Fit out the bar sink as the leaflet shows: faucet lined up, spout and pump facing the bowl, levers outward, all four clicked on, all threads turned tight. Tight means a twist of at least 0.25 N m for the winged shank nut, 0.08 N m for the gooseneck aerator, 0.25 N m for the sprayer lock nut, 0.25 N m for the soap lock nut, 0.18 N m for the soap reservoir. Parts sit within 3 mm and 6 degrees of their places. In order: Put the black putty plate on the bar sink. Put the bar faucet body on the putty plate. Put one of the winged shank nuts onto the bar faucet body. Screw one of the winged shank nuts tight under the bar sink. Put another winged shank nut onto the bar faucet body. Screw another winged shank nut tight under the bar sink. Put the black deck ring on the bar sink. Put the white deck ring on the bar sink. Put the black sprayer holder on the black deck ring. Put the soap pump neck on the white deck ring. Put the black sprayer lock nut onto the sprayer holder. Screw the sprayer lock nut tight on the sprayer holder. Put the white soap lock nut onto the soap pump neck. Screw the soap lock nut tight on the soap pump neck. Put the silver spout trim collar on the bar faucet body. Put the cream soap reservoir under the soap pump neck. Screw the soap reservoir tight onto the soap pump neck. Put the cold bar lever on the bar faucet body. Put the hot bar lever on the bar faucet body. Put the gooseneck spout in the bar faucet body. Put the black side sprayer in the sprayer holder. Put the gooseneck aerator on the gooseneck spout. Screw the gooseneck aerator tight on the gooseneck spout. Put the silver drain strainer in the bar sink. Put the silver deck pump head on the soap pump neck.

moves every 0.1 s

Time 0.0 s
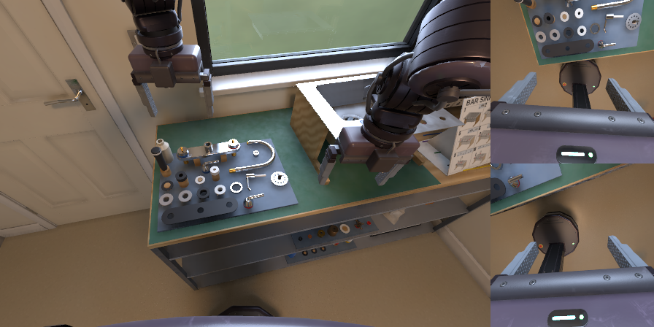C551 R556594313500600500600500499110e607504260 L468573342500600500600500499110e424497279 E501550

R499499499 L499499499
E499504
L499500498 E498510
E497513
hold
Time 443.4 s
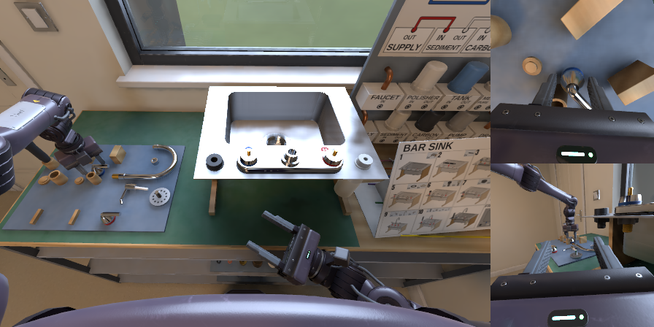C553 R508617291413481546547500588066e621590217 L369659357500600500571500571049e401564294 E500553

L501504498
L502501498
hold
L501499499
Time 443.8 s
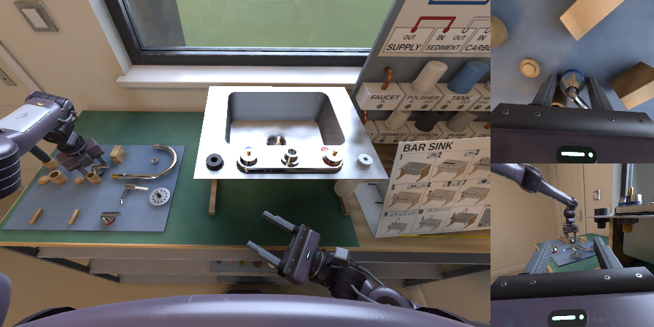C553 R507617291413481546547500588066e621590217 L369661357500600500571500571049e401565294 E500553

L501499499500500500460
L501499498500500500460
L501498498500500500460
hold
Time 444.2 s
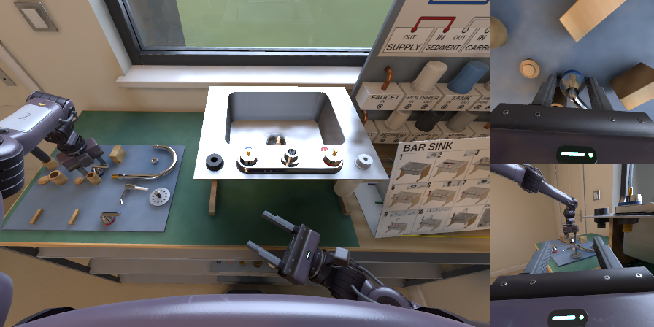C553 R507617291413481546547500588066e621590217 L369661357500600500571500571046e402566295 E500553

L501498498500500500460
L501499498500500500490
L502499498500500500490
L502499498500500500490
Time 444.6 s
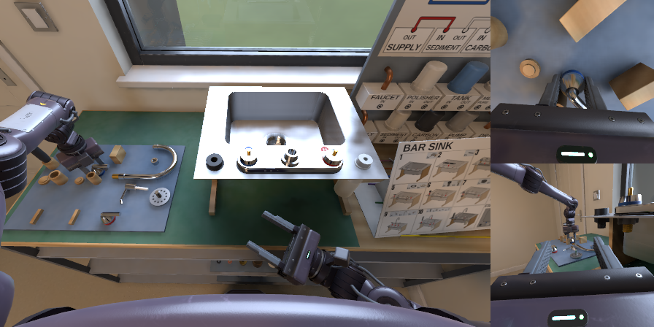C553 R507617291413481546547500588066e621590217 L369661357500600500571500571036e403566295 E500553

hold
hold
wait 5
L502499497
hold
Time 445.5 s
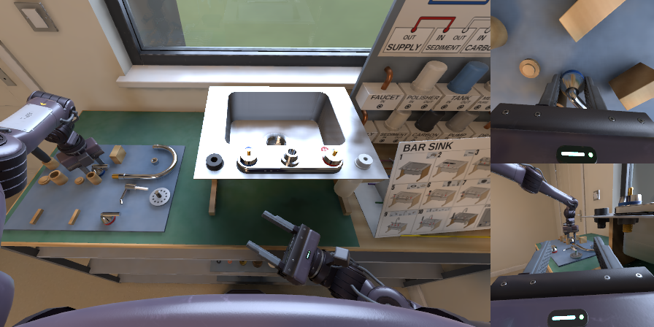C553 R507617291413481546547500588066e621590217 L369661357500600500571500571036e403566295 E500553

hold
L501499497
hold
L501498497
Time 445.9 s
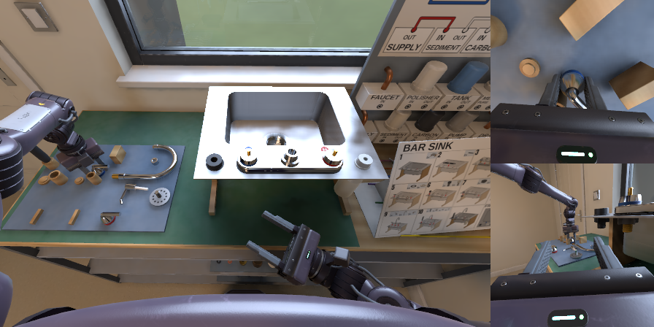C553 R507617291413481546547500588066e621590217 L369661357500600500571500571036e402565294 E500553

L501493497
L501487498
L501480498
L502475498
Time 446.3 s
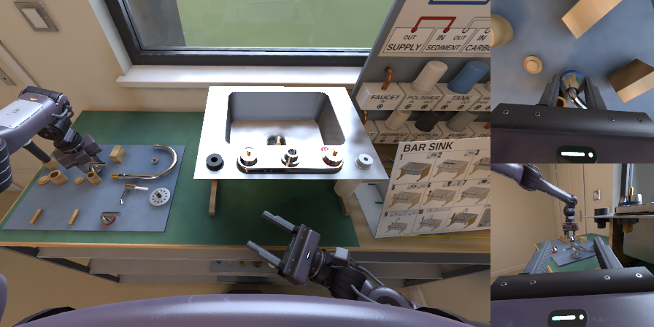C553 R508617291413481546547500588066e622590217 L369656357500600500571500571036e399562293 E500553

L503471498500501500500
L505471497500503500500
L510474496500506500500
L516477495500510500500
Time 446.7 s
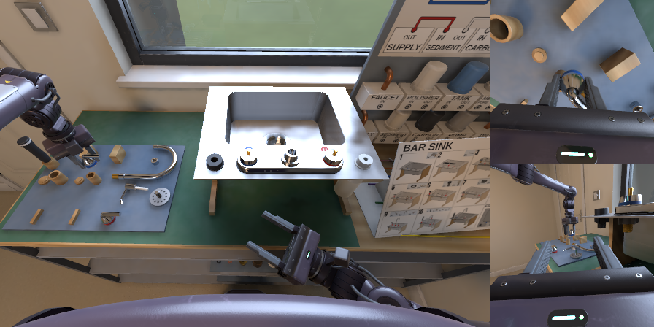C553 R508617291413481546547500588066e622590217 L370646357500600500573500568036e394555289 E500553

L522481494500514500500e489483490
L526484494500516500500
L527485493500517500500
L528486493500518500500
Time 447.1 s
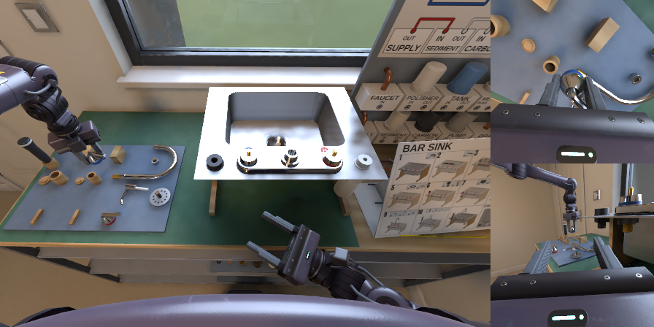C553 R507618291413481546547500588066e621590217 L381638354499600500588501548036e389549283 E500553

L528485493500518500500
L528485493500518499500e500487498
L528486493500518499500e501487499
L528486493500518500500e502491501
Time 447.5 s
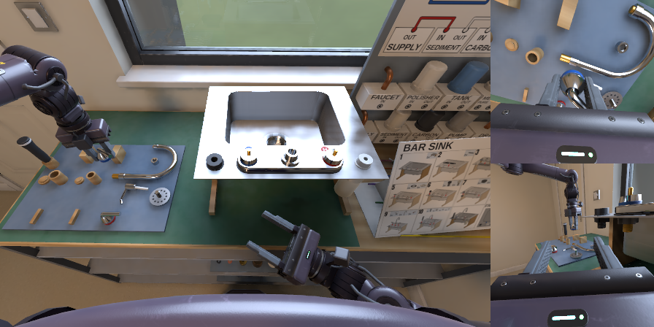C553 R508617291413481546547500588066e622590217 L392632352500600500597500525036e387543280 E500553

L527486493500518500500e502491501
L527485493500519500500e504487502
L528486493499518500500e506485503
L528486493500518500500
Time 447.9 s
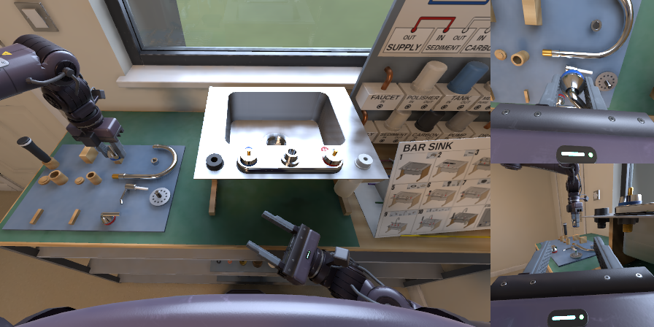C553 R507617291413481546547500588066e621590217 L406625349500600500600500493036e388538280 E500553

L528485494500518500500
L527486493500518500500
L528486493500518500500e508485504
L528486493500518500500e511481505
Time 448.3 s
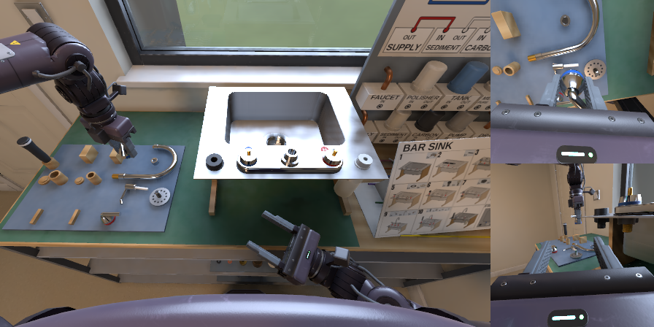C553 R508617291413481546547500588066e621590217 L418620347499600500594501465036e390533281 E500553

L527485494500518500500
L527486493499518500500
L527486493499519500500
L527486493500519499500e512483504
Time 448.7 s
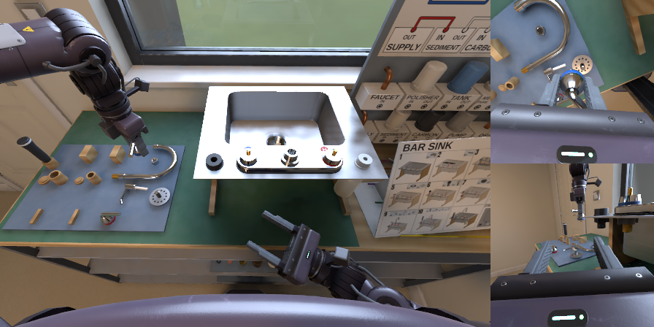C553 R507617291413481546547500588066e621590217 L430614344499600500580501440036e393528283 E500553

L527485494500518499500e513481503
L527485493500518500500e513486505
L527486493500518500500
L527486493500518500500
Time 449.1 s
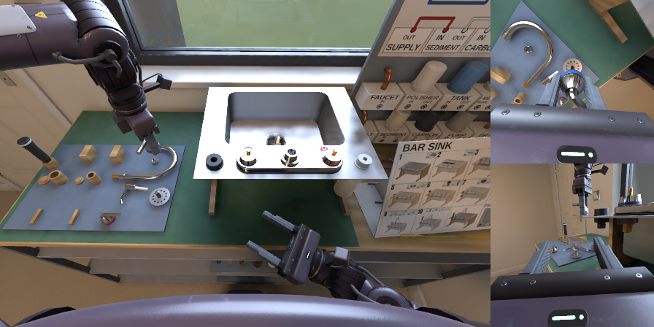C553 R507617291413481546547500588066e621590218 L442608342500600500560500420036e398521284 E500553

L527486493500518500500
L527486494500518500500e517485504
L527486493500518500500e520480502
L527486493500518500500e519483502
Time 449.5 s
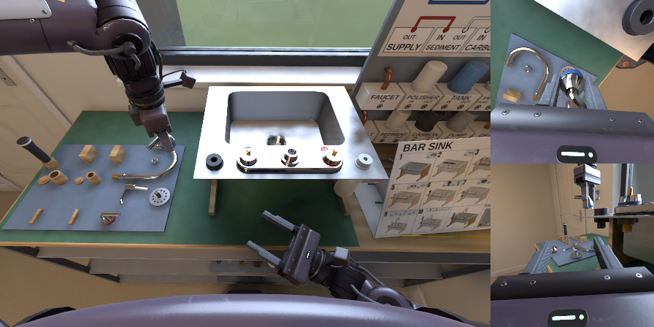C553 R507617291413481546547500588066e621590217 L454601339499600500535500406036e405515285 E500553

L527486493500518500500e517488503
L527486493500518499500e516490504
L526486493500518499500e517490503
L526486494500518500500
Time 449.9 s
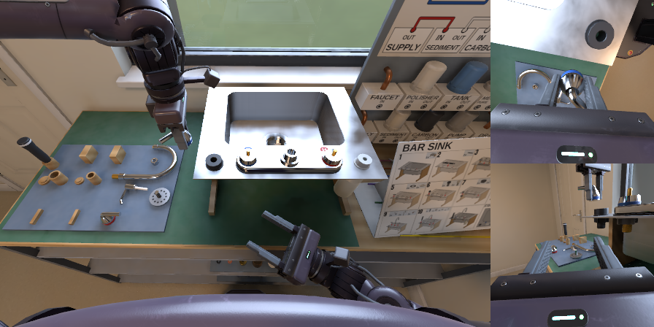C553 R507617291413481546547500588066e621590217 L466596337500600500507500400036e412509286 E500553

L526486493500518500500
L527485493500518500500
L526486493500518500500
L526486493500518499500
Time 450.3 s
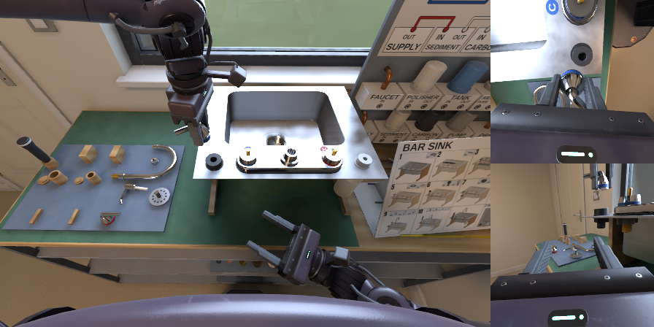C553 R507617291413481546547500588066e621590218 L478589334499600500479500402036e421505287 E500553

L526486494500518499500
L526486494500518500500
L526486493500518500500
L526487493501518500500e522489496
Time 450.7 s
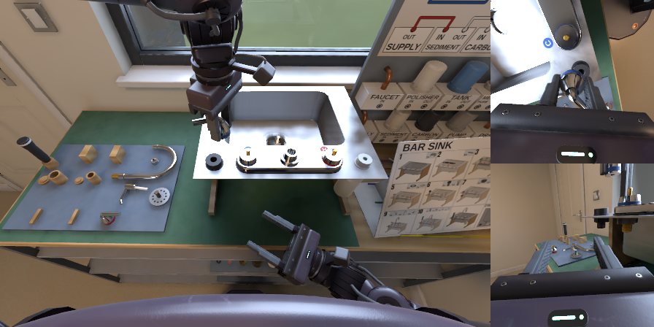C553 R507617291413481546547500588066e621590217 L490583332500600500453500412036e430501287 E500553

L526487493501518499500
L524489493500517499500
L519495495500514500500
L513503496500510500500
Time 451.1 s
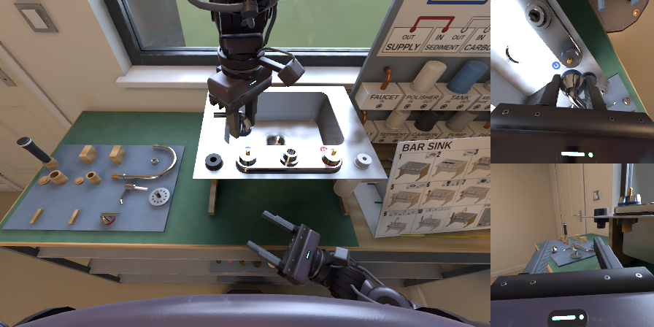C553 R507617291413480546547500588066e621590218 L501580330500600501432500427036e438498286 E500553

L507511497500506499500
L502516498
L500514499
L499510499
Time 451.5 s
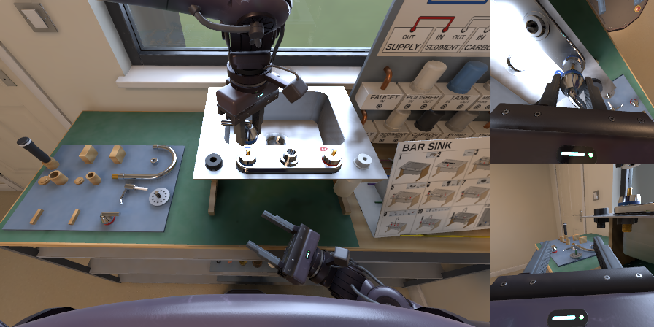C553 R507617291413481546547500588066e621590217 L503586329501600500428501431036e439501289 E500553

L499505498
hold
hold
hold
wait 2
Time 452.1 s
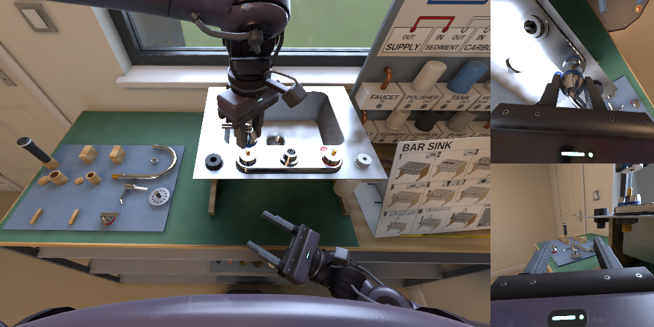C553 R507617291413481546547500588066e621590218 L503587329501600500428501430036e439501289 E500553

L497499500
L496500500
hold
hold
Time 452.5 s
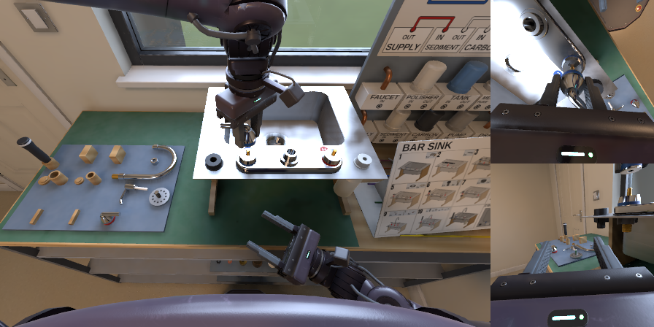C553 R507617291413481546547500588066e621590218 L503587329501600501428501430036e438501289 E500553

L499499499
hold
L499500499500500501500
L499502499
L499506498
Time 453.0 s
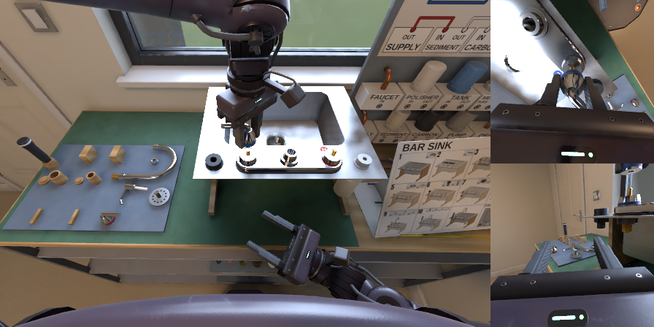C553 R507617291413481546547500588066e621590218 L503588330500600500428500430036e439501289 E500553

L499509498500501500500
L499510498
L500511498
L500511498
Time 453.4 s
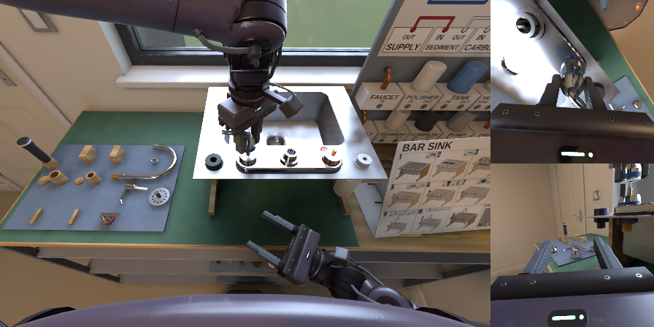C553 R507617291413481546547500588066e621590218 L503593329500600500428500431036e439504291 E500553

L499509498
L499506499
L499503499
L499502498
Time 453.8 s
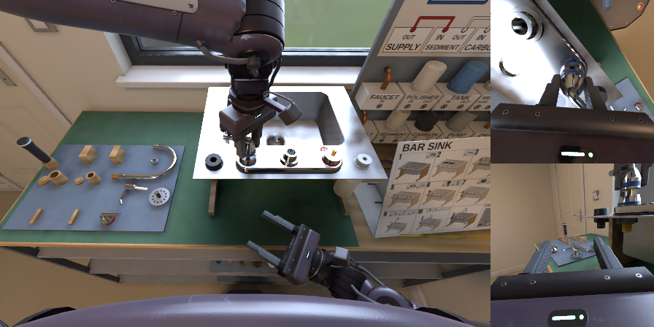C553 R507617291413481546547500588066e621590217 L503596329500600500428500431036e439505293 E500553

hold
hold
L499501499
L499503499e504500500
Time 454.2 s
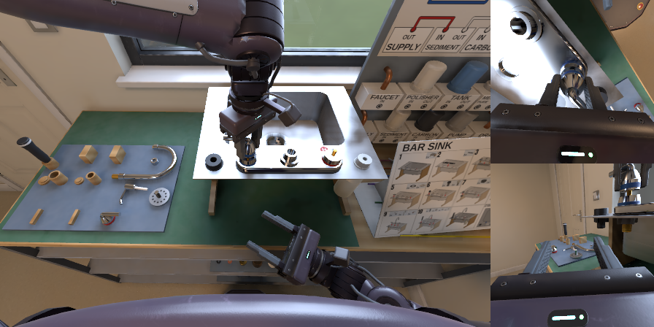C553 R507617291413481546547500588066e621590217 L503597329500600500428500431036e439505293 E500553

L499506499
L499507499
L499508499
L499509499
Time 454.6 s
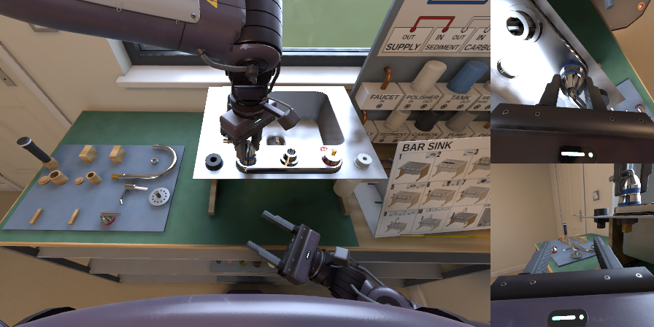C553 R507617291413481546547500588066e621590218 L503599330500600501428500431036e440506294 E500553

L499511499
L499512499
L499511498
hold
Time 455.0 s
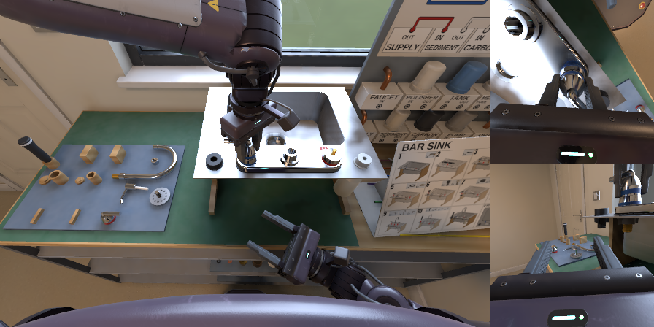C553 R507617292413481546547500588066e621590218 L503600330500600501428500431036e440506294 E500553

hold
L499506498
L499502498
L499498498
L499495498
